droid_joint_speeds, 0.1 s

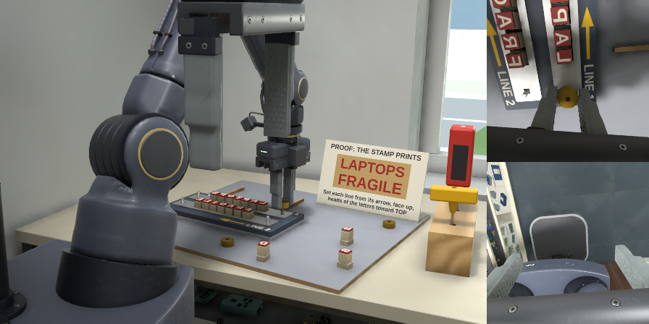R joints -24 11 13 90 -18 92 38, 364 -98 337, 0 0 -100, 0 -100 0, 110. L joints 63 15 -21 103 4 44 76, 120 600 60, 0 -1 -100, 32 95 -1, 24. Torso joints 530. Base. Camera 553 -505 427, -41 88 -24, 90 43 1

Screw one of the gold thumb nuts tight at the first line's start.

[0.00, 0.00, 0.00, 0.00, 0.00, 0.00, 0.00, 0.00, -0.07, 0.06, -0.13, 0.00, 0.12, -0.04, 0.58, 0.88, 0.000, 0.000, 0.000, 0.00]
